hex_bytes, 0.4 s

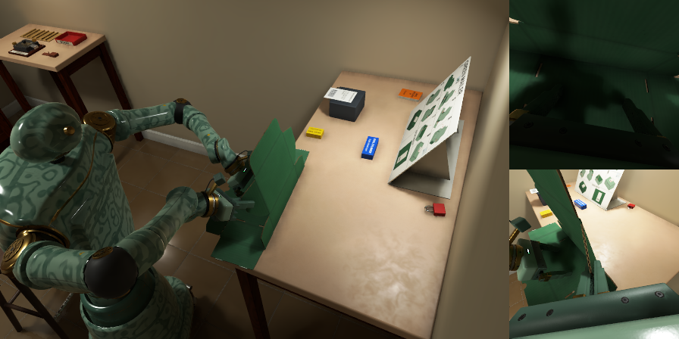R -118 831 718, 73 55 41, 58 -18 -79, 3. L -88 964 870, 61 72 -32, -47 0 -88, 110. Base. Camera 983, -8 69 71, 99 12 0

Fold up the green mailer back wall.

88EADD92BC209D5A83D6480B7FC80D8026ED801000800800800
